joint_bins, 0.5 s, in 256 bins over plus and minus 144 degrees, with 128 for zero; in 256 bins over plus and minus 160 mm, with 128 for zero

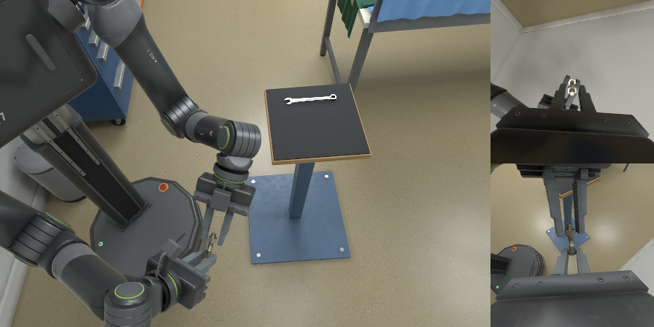R joints 34 -9 80 40 -102 100, 548 31 157, -7 70 -71, 97 20 11, 16. L joints 23 3 103 -134 99 141, 536 70 188, 22 -69 -69, 90 41 -13, 25. Torso joints 819. Camera 751 -19 824, -38 35 -86, 74 67 -5

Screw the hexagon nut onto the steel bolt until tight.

128 128 128 128 128 128 1 128 128 128 128 128 131 0 128
